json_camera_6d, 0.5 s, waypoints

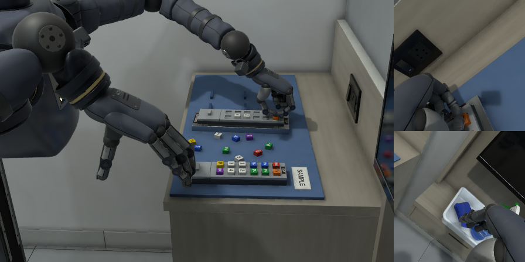R -74 57 721, 3 88 47, 100 -2 -1, 96, tips 15 -12 123, 21 106 124, 4 106 125, -13 107 122, -28 104 102. L 210 -36 1349, 6 89 45, -99 0 13, 0, tips 18 -40 105, 19 -52 106, 7 -44 73, -10 -40 65, -22 -39 58. Base. Camera 643, -3 -88 -47
{"right": {"position": [-0.074, 0.057, 0.721], "rotation": [-0.002, -0.465, 0.885, 1.000, -0.025, -0.011], "gripper": 0.096, "thumb": [0.015, -0.012, 0.123], "index": [0.021, 0.106, 0.124], "middle": [0.004, 0.106, 0.125], "ring": [-0.013, 0.107, 0.122], "little": [-0.028, 0.104, 0.102]}, "left": {"position": [0.210, -0.036, 1.349], "rotation": [-0.117, 0.459, -0.881, -0.991, 0.003, 0.133], "gripper": 0.000, "thumb": [0.018, -0.040, 0.105], "index": [0.019, -0.052, 0.106], "middle": [0.007, -0.044, 0.073], "ring": [-0.010, -0.040, 0.065], "little": [-0.022, -0.039, 0.058]}, "base": [0.000, 0.000, 0.000]}

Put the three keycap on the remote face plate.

{"right": {"position": [-0.075, 0.056, 0.720], "rotation": [-0.002, -0.465, 0.885, 1.000, -0.026, -0.012], "gripper": 0.096, "thumb": [0.015, -0.012, 0.123], "index": [0.021, 0.106, 0.124], "middle": [0.004, 0.106, 0.125], "ring": [-0.013, 0.107, 0.122], "little": [-0.028, 0.104, 0.102]}, "left": {"position": [0.205, -0.040, 1.341], "rotation": [-0.090, 0.462, -0.882, -0.994, 0.015, 0.110], "gripper": 0.000, "thumb": [0.019, -0.040, 0.104], "index": [0.020, -0.052, 0.106], "middle": [0.007, -0.044, 0.069], "ring": [-0.010, -0.040, 0.061], "little": [-0.021, -0.039, 0.055]}, "base": [0.000, 0.000, 0.000]}
